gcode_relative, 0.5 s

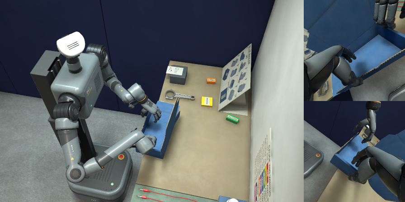R 449 -136 910, 0 -1 -100, 0 100 -1, 32, tips 17 23 123, 26 70 124, 6 71 125, -15 71 121. L 410 75 911, -12 0 -99, -99 9 12, 67, tips 17 -5 123, 27 -88 125, 6 -88 125, -16 -89 121. Base. Camera 709 -997 2406, -16 62 -77, 97 23 -2

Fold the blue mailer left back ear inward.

T1 G91 G1 X-5.0 Y76.7 Z-42.8 A-5.3 B0.1 C-4.9 S31.8
T2 G91 G1 X44.0 Y98.6 Z10.6 A0.0 B-5.4 C-11.3 S35.5
T2 M100 (thumb) 0.0 -12.0 0.1
T2 M100 (index) -1.4 13.3 0.1
T2 M100 (middle) 0.0 13.0 0.1
T2 M100 (ring) 0.5 13.0 0.1
